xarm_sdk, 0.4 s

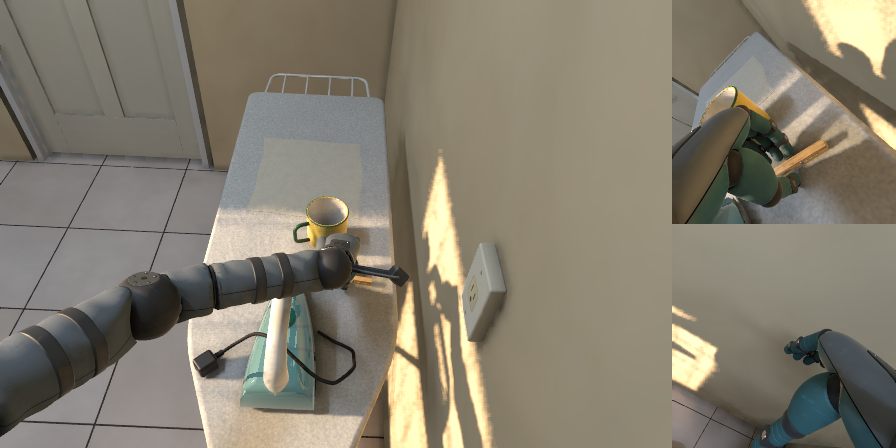R 382 21 1422, 0 0 -100, 100 0 0, 96, tips 15 -12 123, 21 106 124, 4 106 125, -13 107 122, -28 104 102. L 431 650 897, 1 12 -99, -12 -99 -12, 21, tips 15 -29 124, 21 -65 125, 4 -65 125, -12 -65 122, -28 -68 109. Camera 404 78 1653, 0 68 -73, 100 3 4
right.set_servo_cartesian([382.2, 20.7, 1421.7, -179.9, 0.1, 89.9])
right.set_gripper_position(850)
right.move_thumb(14.9, -12.0, 123.1)
right.move_index(21.1, 105.6, 124.2)
right.move_middle(3.9, 106.3, 125.3)
right.move_ring(-12.6, 106.7, 121.6)
right.move_little(-28.2, 104.3, 102.2)
left.set_servo_cartesian([431.5, 650.2, 896.7, -173.0, 0.2, -6.8])
left.set_gripper_position(188)
left.move_thumb(14.9, -28.9, 124.3)
left.move_index(21.0, -65.0, 125.5)
left.move_middle(4.2, -65.2, 125.2)
left.move_ring(-12.4, -65.4, 121.7)
left.move_little(-27.5, -67.6, 109.3)

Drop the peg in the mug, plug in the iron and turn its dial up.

right.set_servo_cartesian([382.5, 20.9, 1421.5, -179.9, 0.0, 90.0])
left.set_servo_cartesian([432.5, 650.1, 896.2, -173.3, -0.2, -6.3])
left.set_gripper_position(59)
left.move_thumb(15.0, -36.0, 124.3)
left.move_index(21.0, -56.1, 125.5)
left.move_middle(4.2, -57.0, 125.2)
left.move_ring(-12.4, -56.9, 121.7)
left.move_little(-27.6, -59.1, 109.3)
